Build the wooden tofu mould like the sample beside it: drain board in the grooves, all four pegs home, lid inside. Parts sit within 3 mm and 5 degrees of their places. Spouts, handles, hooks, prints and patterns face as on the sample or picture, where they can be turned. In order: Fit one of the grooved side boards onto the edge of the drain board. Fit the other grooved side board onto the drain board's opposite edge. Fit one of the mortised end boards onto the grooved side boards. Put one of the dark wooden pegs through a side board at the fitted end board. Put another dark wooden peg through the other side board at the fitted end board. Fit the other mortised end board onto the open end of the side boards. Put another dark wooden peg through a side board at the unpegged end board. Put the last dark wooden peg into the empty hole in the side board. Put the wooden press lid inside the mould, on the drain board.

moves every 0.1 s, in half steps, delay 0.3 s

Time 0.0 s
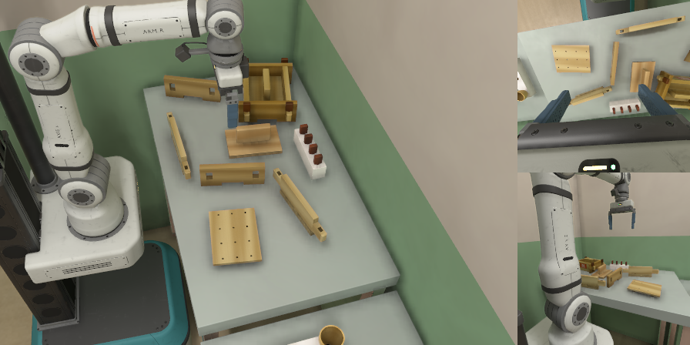C550 R487703473501600500478500598110e396664469

hold
B496500504
B485500513
B472499526
B463499537
R498498502 B463500541
B471500538
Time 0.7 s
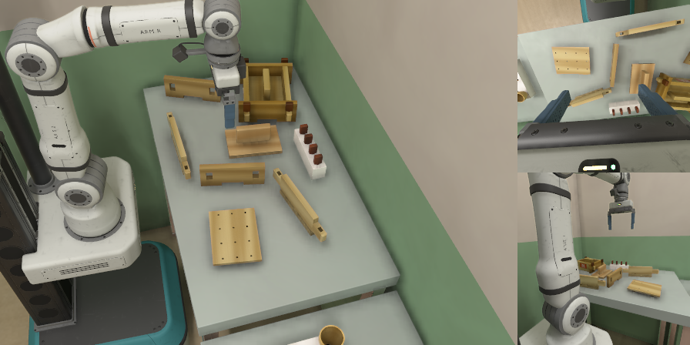C550 R484704473500600500477500597110e394664468

B484500529
R502502500
hold
R502500498
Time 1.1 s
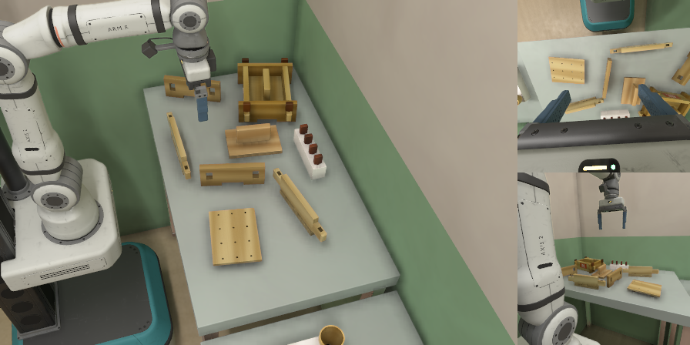C550 R469703477501600500470500595110e380664466

hold
hold
hold
hold
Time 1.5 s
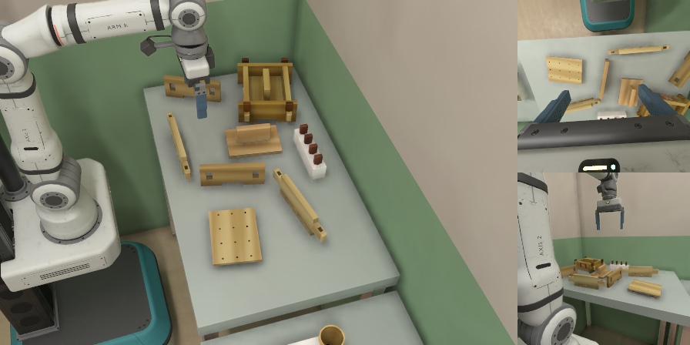C550 R469703479501600500468500595110e379664466

hold
R522500493500510500460 B500500500
R548500485500520500460
R573502478500530500460
R581500476500536500460
R583500474500540500460
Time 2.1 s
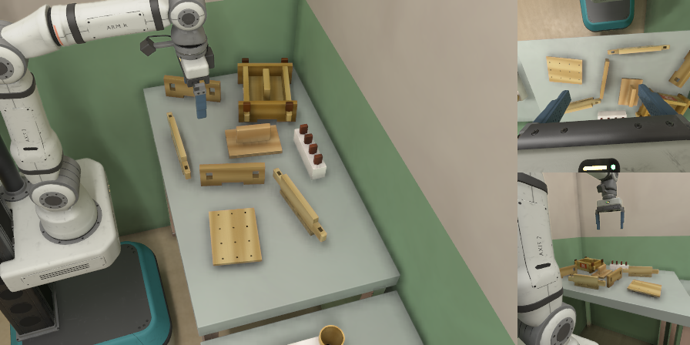C550 R470703479501600500470500596110e380664466

R585502474500542500460
R583502472500542500465
R583500472500540500500
R585506474500540500500
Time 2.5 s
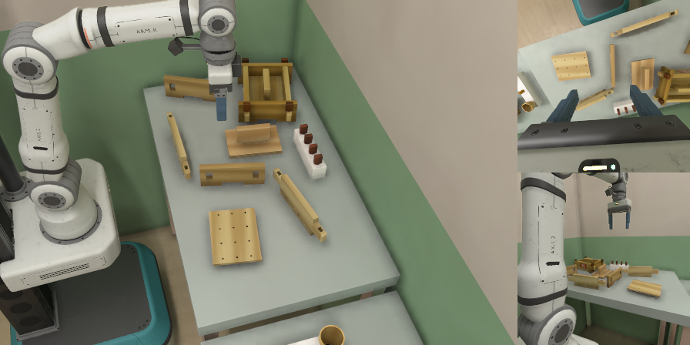C550 R486703474500600500494500600079e396666467

R583514476498540500500
R579526476498540500500
R573538476500540500500
R567552478500542498500
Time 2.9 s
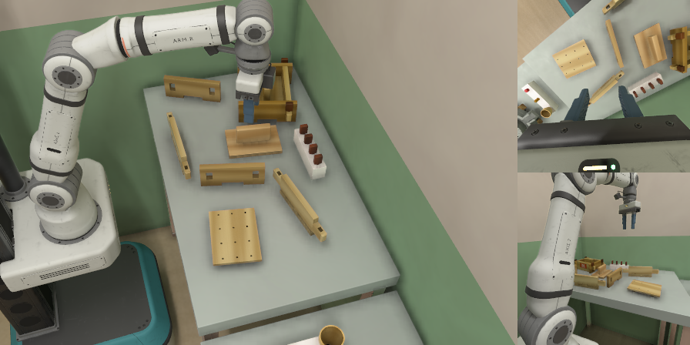C550 R503703469500600500523500597044e414671466

R558562481500542498500
R546570485500540500500
R538576487500540500500
R530580491500540500500
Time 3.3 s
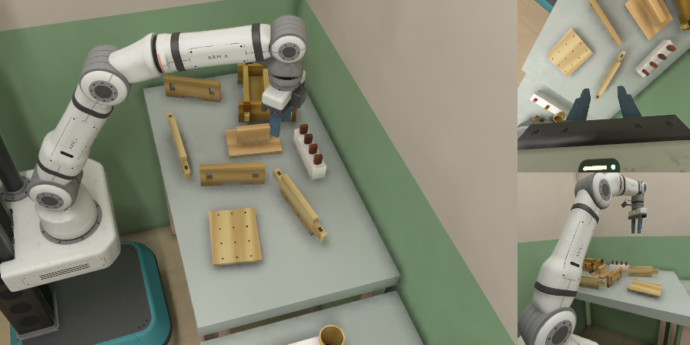C550 R518711464500600500551500586044e429678465

R524582493500540498500
R520588495500540498500
R516596494500536500500
R512606496500522500500
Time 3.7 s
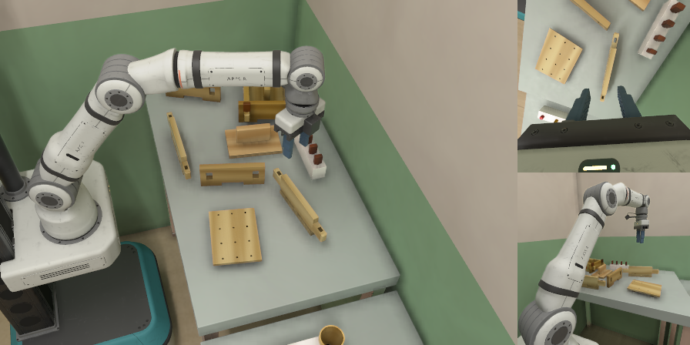C550 R527726461499600500573500568044e436682464

R508608496500510500500
R502592498
R500570498
R500538500
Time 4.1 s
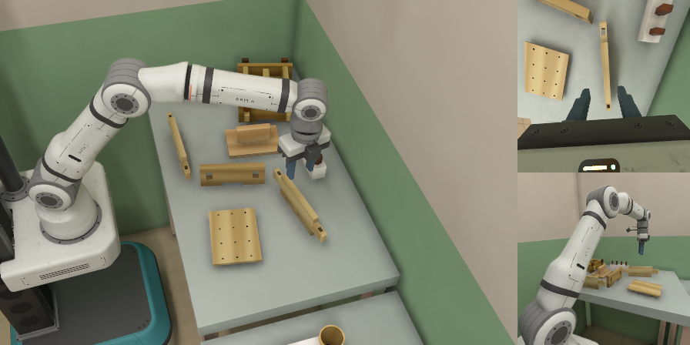C550 R531746460500600500587500549044e438684463

hold
hold
hold
hold
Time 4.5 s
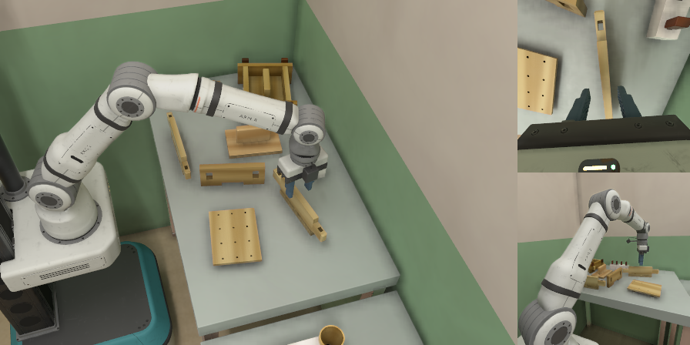C550 R531761460500600500588500548044e440685463

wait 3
R502514500
R506532500500500498500
R506550500
R502554502500500500484
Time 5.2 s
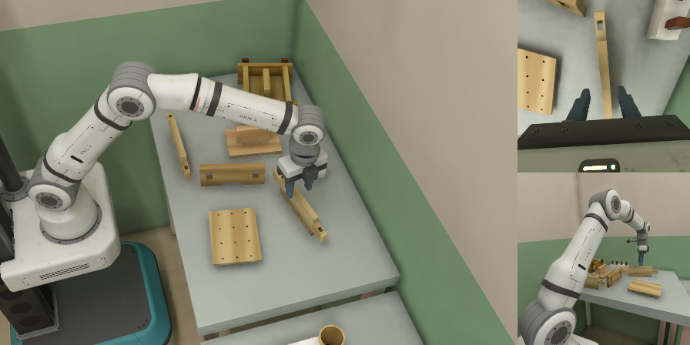C550 R531761460500600500588500548044e440685463

R500546500
R500532500
R498514500
hold
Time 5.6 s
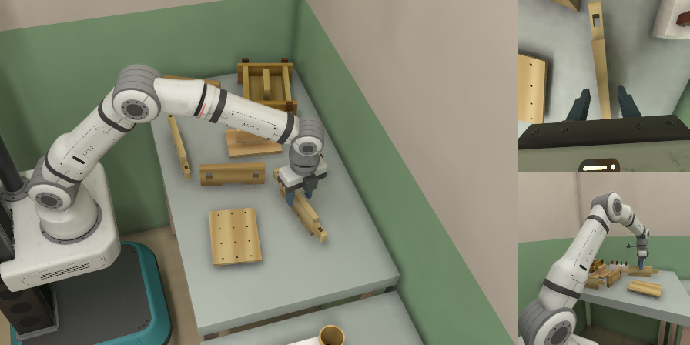C550 R532771460500600500588500548044e443687463

R500500500
R500500500500500500472
hold
hold
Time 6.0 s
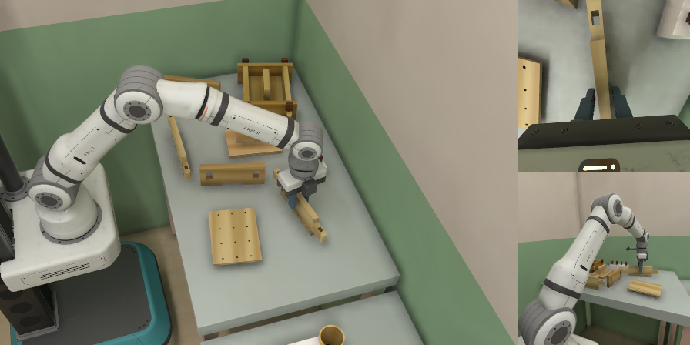C550 R532774460500600500588500548028e444688463

hold
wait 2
R500478500
R498456498
R488430494
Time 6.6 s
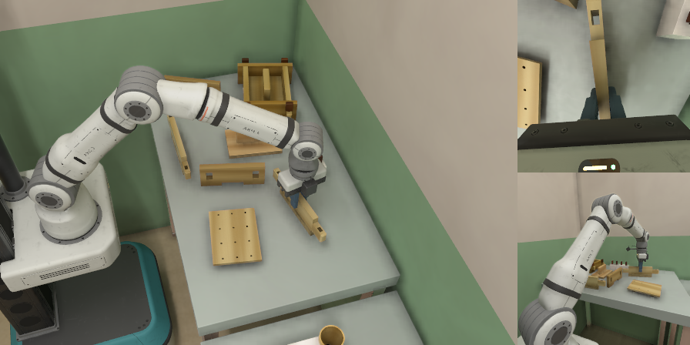C550 R532774460500600500588500548015e444688463

R476418489
R464428485500508500500
R456450481500518500500
R453476479500528500500
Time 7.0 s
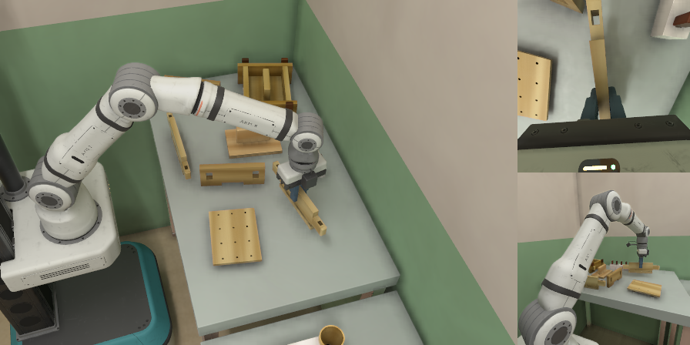C550 R531764459500600500588500548015e441686463

R452490481500534500500
R454500481500536500500
R454510481500534502500
R454526481500526502500
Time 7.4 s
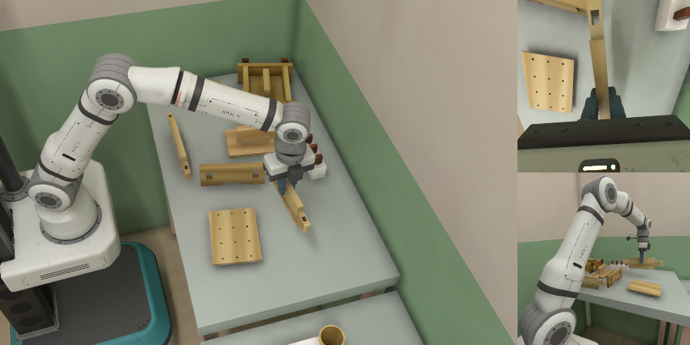C550 R522756456501600500594499535015e432679462

R456544483500514500500
R470550487500506500500
R484546494
R494530498
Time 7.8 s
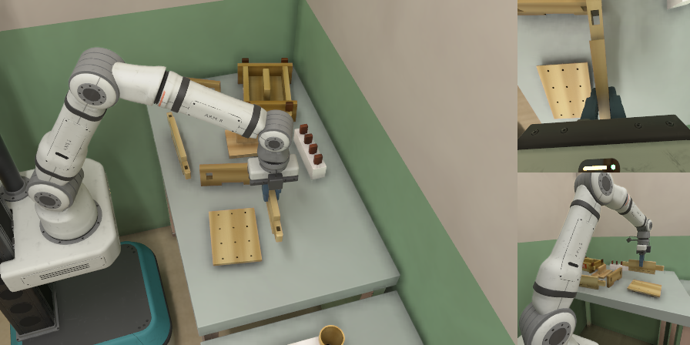C550 R513759452500600500599500514015e425675461

hold
hold
hold
R498516500
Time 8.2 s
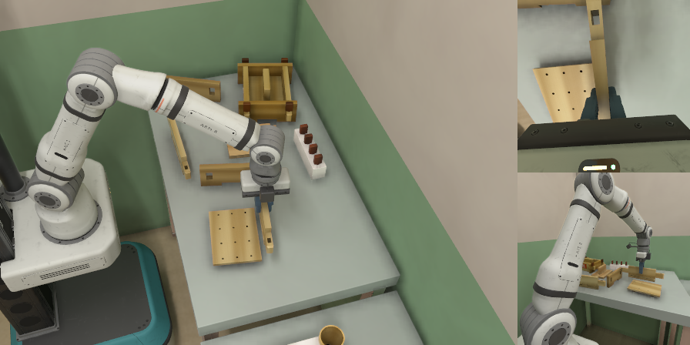C550 R510768450500600501599500513015e424675460

R496532500
R496534500
R494520500
R492510500
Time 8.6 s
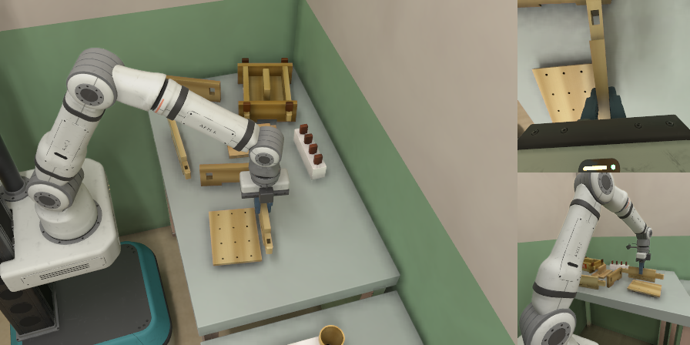C550 R509770450500600501599500513015e424675460

R490504498
R490502498
R488498498
R484498500
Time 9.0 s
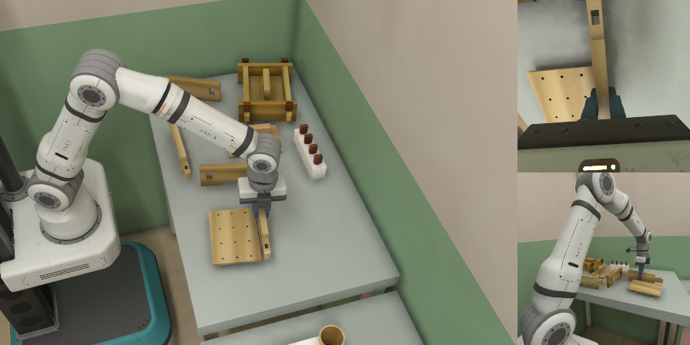C550 R508774450500600501599500513015e425676460

R478498497
R470498497
R466498495
R464498495
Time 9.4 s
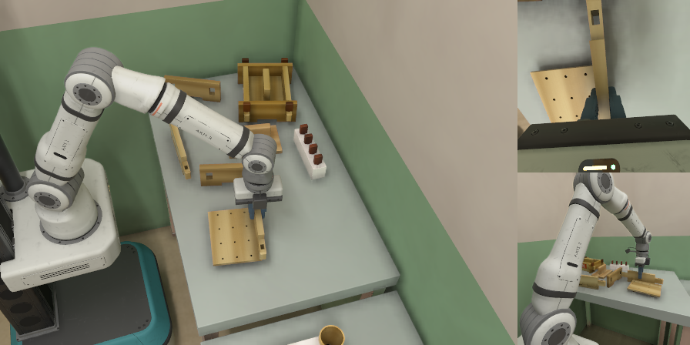C550 R505774450500600500599499513015e423675460

R464498495
R466498495
R468498497
R480498497
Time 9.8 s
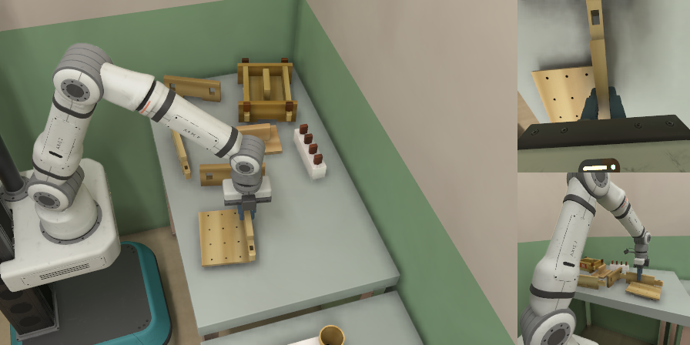C550 R499774449501600501599499513015e418672460

hold
hold
hold
R500500502502500500510
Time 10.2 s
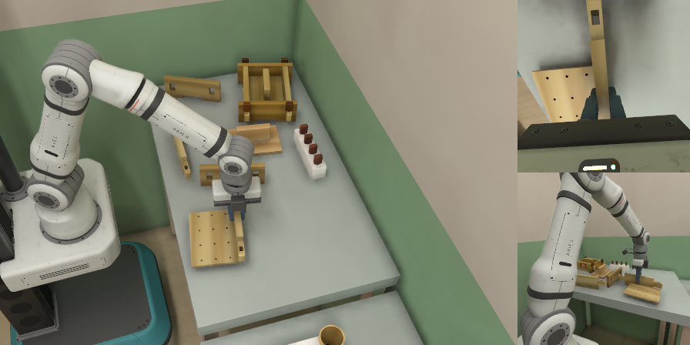C550 R493774448500600500599499513015e413670460

hold
R500498500500500500500
hold
hold
hold
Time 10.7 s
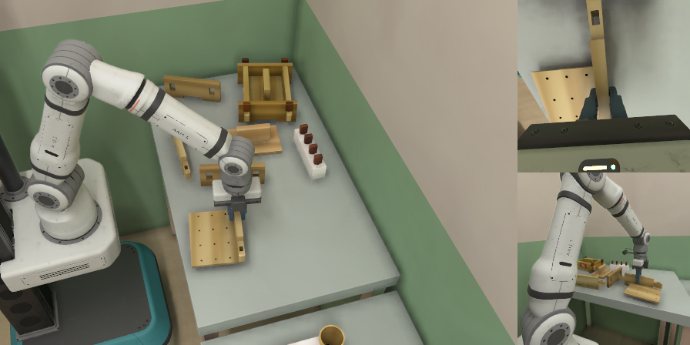C550 R494774448500600501599500513022e413670460

R500480500500500500519
R498456504
R488438518
R475432535
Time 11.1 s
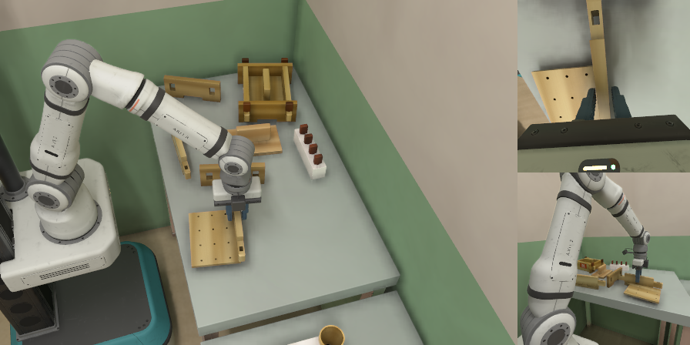C550 R494774448500600501599500513030e413670460

R463440557500498500500
R450454573500494500500
R444470583500492500500
R440480586500492500500
